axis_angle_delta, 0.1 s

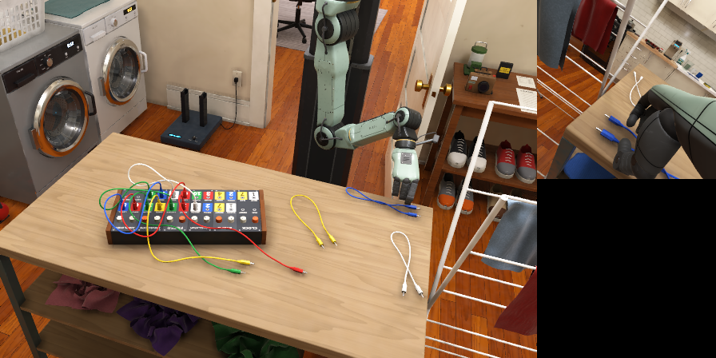R 373 349 32, 11 10 -99, 99 10 12, 13, tips 22 34 129, 23 79 130, 8 52 90, -13 48 80. Base. Camera 1662 220 993, -77 -20 -60, -30 95 6

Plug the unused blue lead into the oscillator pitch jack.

position: 0.0 0.6 -0.8; rotation: -0.06 -0.70 -0.71 0.7; gripper: 1.3; thumb: 0.0 0.0 0.0; index: 0.0 0.0 0.0; middle: 0.0 0.0 0.0; ring: 0.0 0.0 0.0
